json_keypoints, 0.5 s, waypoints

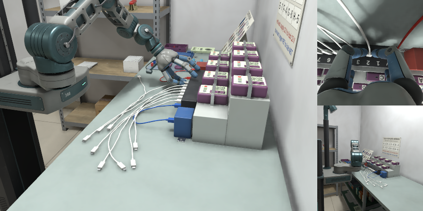R 534 319 854, 71 -2 -70, 47 76 45, 86, tips 0 -22 157, 18 0 156, 0 82 158, -87 0 157. Base. Camera 743 -795 1276, -26 86 -44, 96 28 -1
{"arm": {"points": [448.9, 321.4, 937.7, 509.7, 279.1, 829.5, 559.0, 359.3, 877.5], "thumb": [0.0, -22.3, 157.0], "index": [18.5, 0.0, 155.9], "middle": [0.0, 82.4, 157.6], "ring": [-87.2, 0.0, 157.4]}, "base": [0.0, 0.0, 0.000]}

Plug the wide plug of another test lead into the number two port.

{"arm": {"points": [455.4, 320.6, 937.9, 520.1, 284.0, 833.4, 562.4, 352.7, 874.9], "thumb": [0.0, -9.4, 151.0], "index": [1.8, 0.0, 147.1], "middle": [0.0, 82.8, 157.5], "ring": [-86.8, 0.0, 158.1]}}
